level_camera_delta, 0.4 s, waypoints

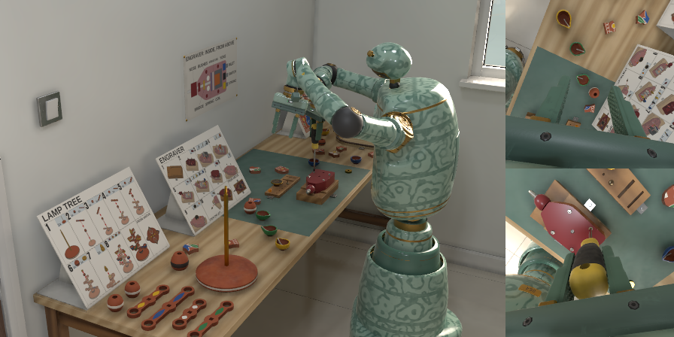R 251 848 2443, -5 100 -3, -47 0 88, 31. L 103 704 2065, -24 96 -14, -95 -20 22, 48. Base. Camera 1079, 0 38 93, 100 -1 0

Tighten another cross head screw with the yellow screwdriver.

R500501500500507500469 L500499500 B500500500
